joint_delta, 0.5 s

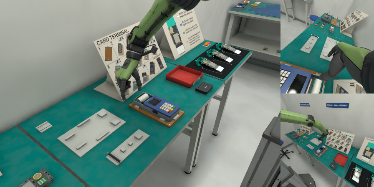R joints -60 61 43 56 69, 24 -619 922, -6 19 -98, 100 -4 -7, 49, tips 15 3 125, 15 91 125, 6 43 74, -10 40 66. Torso joints 885. Base. Camera 550 -73 1443, -60 -56 -57, -69 73 0

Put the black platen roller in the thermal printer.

R457580686258726503t500499500i500502500m500500499r500500500 T501
